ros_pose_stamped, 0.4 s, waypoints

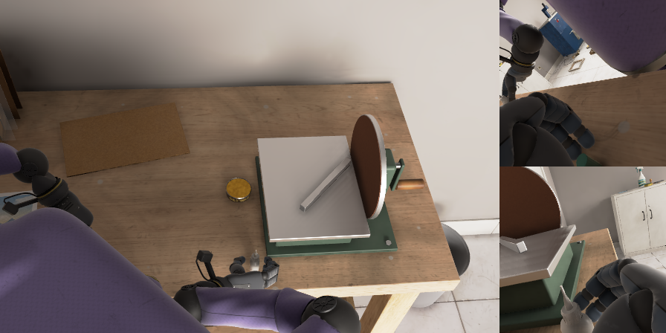R 476 -17 28, 71 42 -57, 51 -86 1, 38, tips 17 13 105, 26 67 106, 7 67 106. L 267 298 24, 1 -5 -100, -11 99 -5, 27, tips 17 -19 105, 26 -62 106, 7 -62 106. Camera -9 -339 1104, 50 36 -79, 64 -76 5
right_pose: {position: {x: 0.4760, y: -0.0167, z: 0.0281}, orientation: {x: -0.854, y: -0.235, z: -0.449, w: 0.121}}
right_gripper: {position: 0.0383}
right_thumb: {thumb_x: 0.0169, thumb_y: 0.0135, thumb_z: 0.1052}
right_index: {index_x: 0.0263, index_y: 0.0673, index_z: 0.1063}
right_middle: {middle_x: 0.0072, middle_y: 0.0673, middle_z: 0.1063}
left_pose: {position: {x: 0.2671, y: 0.2983, z: 0.0242}, orientation: {x: -0.057, y: 0.998, z: -0.025, w: 0.003}}
left_gripper: {position: 0.0272}
left_thumb: {thumb_x: 0.0169, thumb_y: -0.0189, thumb_z: 0.1054}
left_index: {index_x: 0.0263, index_y: -0.0617, index_z: 0.1065}
left_middle: {middle_x: 0.0072, middle_y: -0.0617, middle_z: 0.1065}

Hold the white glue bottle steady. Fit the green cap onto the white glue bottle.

right_pose: {position: {x: 0.4777, y: -0.0157, z: 0.0269}, orientation: {x: -0.854, y: -0.234, z: -0.449, w: 0.121}}
right_gripper: {position: 0.0271}
right_thumb: {thumb_x: 0.0170, thumb_y: 0.0192, thumb_z: 0.1052}
right_index: {index_x: 0.0263, index_y: 0.0611, index_z: 0.1065}
right_middle: {middle_x: 0.0072, middle_y: 0.0611, middle_z: 0.1065}
left_pose: {position: {x: 0.2671, y: 0.2984, z: 0.0221}, orientation: {x: -0.055, y: 0.998, z: -0.025, w: 0.003}}
left_gripper: {position: 0.0182}
left_thumb: {thumb_x: 0.0168, thumb_y: -0.0236, thumb_z: 0.1058}
left_index: {index_x: 0.0263, index_y: -0.0567, index_z: 0.1064}
left_middle: {middle_x: 0.0072, middle_y: -0.0567, middle_z: 0.1064}
